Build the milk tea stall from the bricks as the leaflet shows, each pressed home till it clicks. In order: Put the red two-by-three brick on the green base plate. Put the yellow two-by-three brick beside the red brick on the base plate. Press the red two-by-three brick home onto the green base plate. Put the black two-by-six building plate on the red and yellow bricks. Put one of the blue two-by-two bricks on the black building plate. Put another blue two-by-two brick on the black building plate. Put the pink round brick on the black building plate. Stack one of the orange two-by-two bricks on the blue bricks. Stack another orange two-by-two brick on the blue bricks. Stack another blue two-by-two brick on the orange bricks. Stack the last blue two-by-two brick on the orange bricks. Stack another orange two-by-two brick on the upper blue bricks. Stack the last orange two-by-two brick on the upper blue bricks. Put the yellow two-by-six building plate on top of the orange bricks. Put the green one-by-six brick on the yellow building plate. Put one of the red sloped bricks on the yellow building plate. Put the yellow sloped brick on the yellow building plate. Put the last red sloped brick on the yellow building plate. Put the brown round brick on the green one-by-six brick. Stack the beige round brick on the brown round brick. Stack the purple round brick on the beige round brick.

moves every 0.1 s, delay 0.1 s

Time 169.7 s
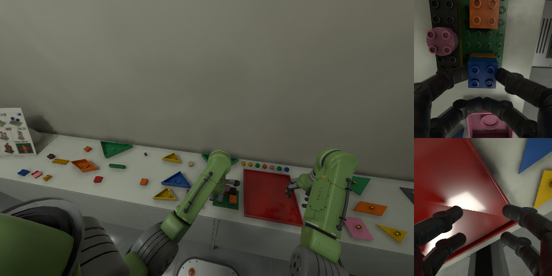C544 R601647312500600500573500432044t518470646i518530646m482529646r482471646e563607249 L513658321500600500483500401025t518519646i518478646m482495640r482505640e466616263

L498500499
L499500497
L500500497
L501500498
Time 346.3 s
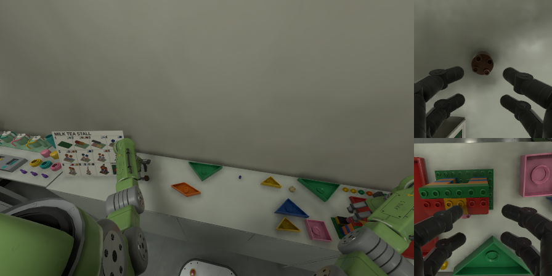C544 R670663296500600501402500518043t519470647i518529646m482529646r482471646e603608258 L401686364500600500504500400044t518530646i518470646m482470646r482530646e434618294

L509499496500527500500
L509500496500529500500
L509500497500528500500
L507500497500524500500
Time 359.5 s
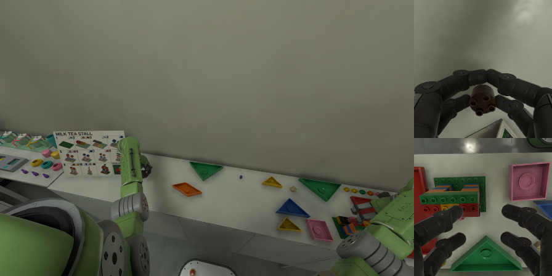C544 R666656293500600501402500518043t519470647i518529646m482529646r482471646e600607256 L409680362500600500441500419000t518508641i518498639m482480646r482520646e438621290

B497509500
B497509500
B497509500
B497509500
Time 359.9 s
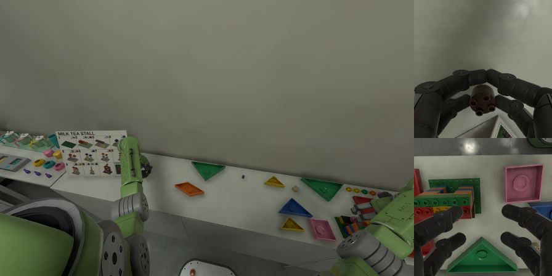C544 R666656293500600501402500518043t519470647i518529646m482529646r482471646e600607256 L409680362500600500441500419000t518508641i518498639m482480646r482520646e438621290

B497510500
B497511500
B497511500
B497510500
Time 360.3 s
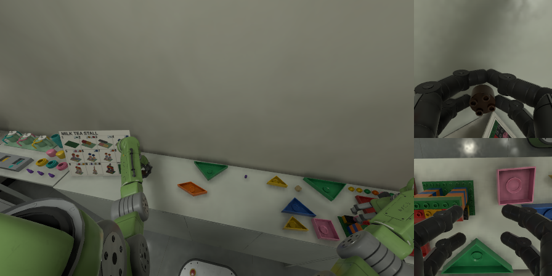C544 R666656293500600501402500518043t519470647i518529646m482529646r482471646e600607256 L409680362500600500441500419000t518508641i518498639m482480646r482520646e438621290

B497510500
B497510500
B497509500
B497508500
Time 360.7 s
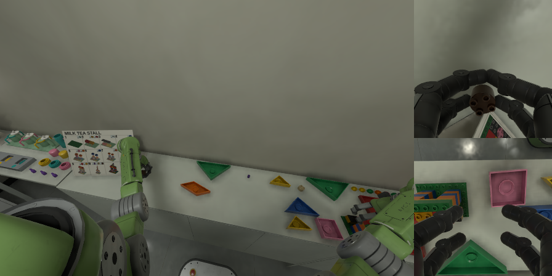C544 R666656293500600501402500518043t519470647i518529646m482529646r482471646e600607256 L409680362500600500441500419000t518508641i518498639m482480646r482520646e438621290

B498508500
B498507500
B498506500
B498505501
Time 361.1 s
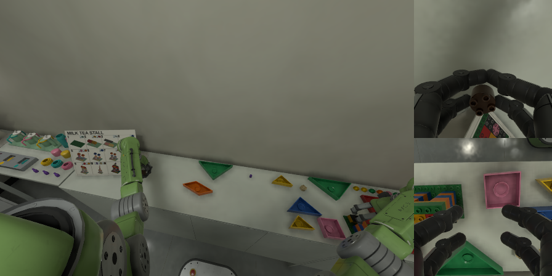C544 R666656293500600501402500518043t519470647i518529646m482529646r482471646e600607256 L409680362500600500441500419000t518508641i518498639m482480646r482520646e438621290

B499505501
hold
B500502499
hold
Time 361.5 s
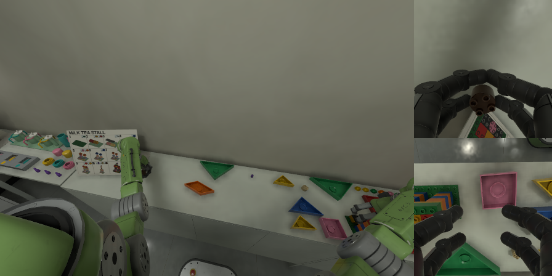C544 R666656293500600501402500518043t519470647i518529646m482529646r482471646e600607256 L409681362500600500441500419000t518508641i518498639m482480646r482520646e438621290

hold
B499501500
B499503500
B498505500
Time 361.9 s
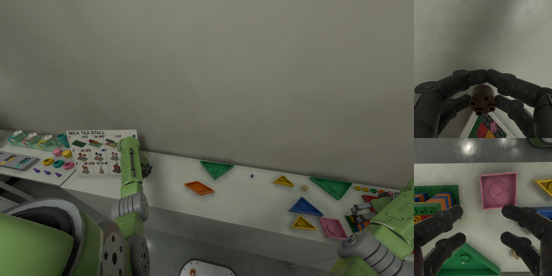C544 R666656293500600500402500518043t519470647i518529646m482529646r482471646e600607256 L409680362500600500441500419000t518508641i518498639m482480646r482520646e437621290

B498506501
B498506501
B498507500
B498508500
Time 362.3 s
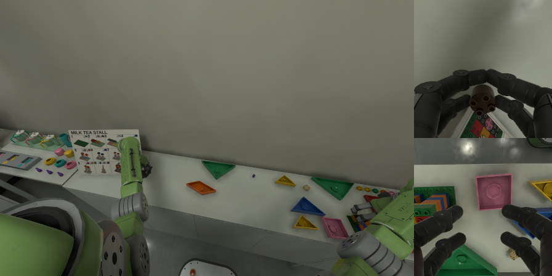C544 R666656293500600501402500518043t519470647i518529646m482529646r482471646e600607256 L409680362500600500441500419000t518508641i518498639m482480646r482520646e438621290

B498509500
B497509500
B497510500
B497510500
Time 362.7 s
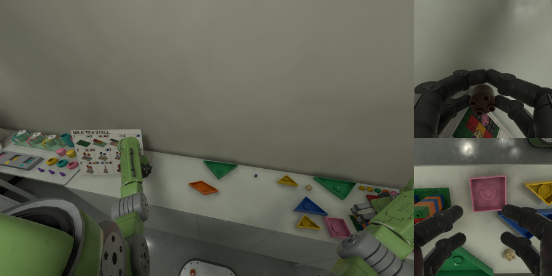C544 R666656293500600500402500518043t519470647i518529646m482529646r482471646e600607256 L409680362500600500441500419000t518508641i518498639m482480646r482520646e438621290

B497510500
B497510500
B497510500
B497510500
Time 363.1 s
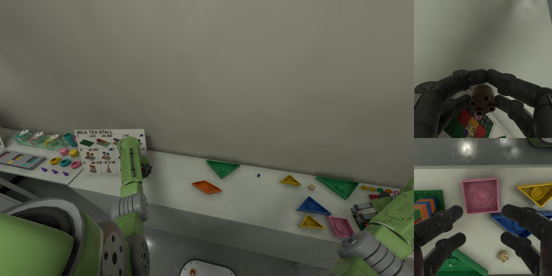C544 R666656293500600501402500518043t519470647i518529646m482529646r482471646e600607256 L409680362500600500441500419000t518508641i518498639m482480646r482520646e438621290

B497510500
B497509500
B497509500
B498508500
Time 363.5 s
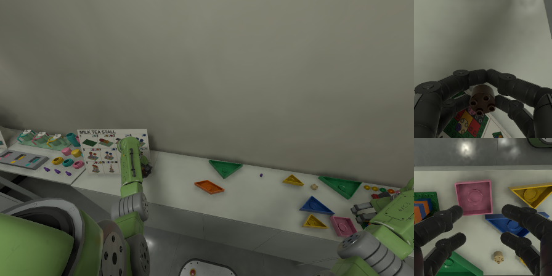C544 R666656293500600501402500518043t519470647i518529646m482529646r482471646e600607256 L409680362500600500441500419000t518508641i518498639m482480646r482520646e438621290

B498507500
B498506500
B498505500
B499503500
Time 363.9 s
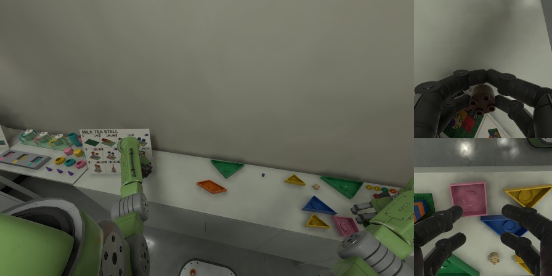C544 R666656293500600501402500518043t519470647i518529646m482529646r482471646e600607256 L409680362500600500441500419000t518508641i518498639m482480646r482520646e438621290

B499502500
hold
hold
B500501500
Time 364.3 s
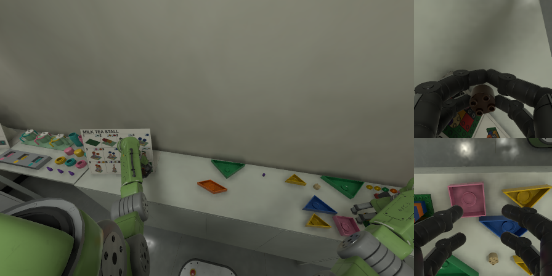C544 R666656293500600501402500518043t519470647i518529646m482529646r482471646e600607256 L409680362500600500441500419000t518508641i518498639m482480646r482520646e438621290

B500503500
B499504500
B499505500
B498505500
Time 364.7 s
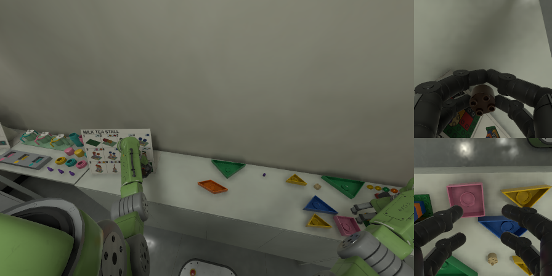C544 R666656293500600500402500518043t519470647i518529646m482529646r482471646e600607256 L409680362500600500441500419000t518508641i518498639m482480646r482520646e438621290

B498506500
B498507500
B498509500
B497509500
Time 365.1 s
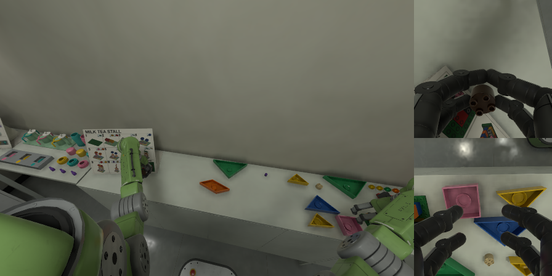C544 R666656293500600501402500518043t519470647i518529646m482529646r482471646e600607256 L409680362500600500441500419000t518508641i518498639m482480646r482520646e438621290

B497510500
B497510501
B497510501
B497510500
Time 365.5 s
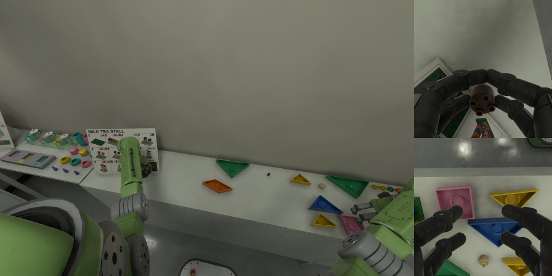C544 R666656293500600501402500518043t519470647i518529646m482529646r482471646e600607256 L409680362500600500441500419000t518508641i518498639m482480646r482520646e438621290

B497511499
B497510500
B497510500
B497509500
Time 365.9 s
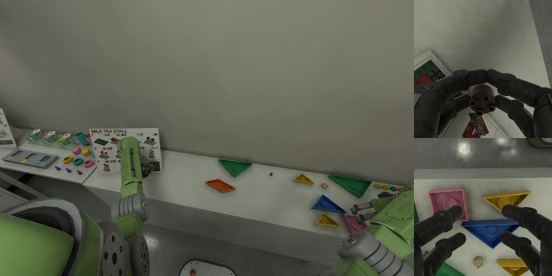C544 R666656293500600501402500518043t519470647i518529646m482529646r482471646e600607256 L409680362500600500441500419000t518508641i518498639m482480646r482520646e438621290

B497509500
B497508501
B498508500
B498507500
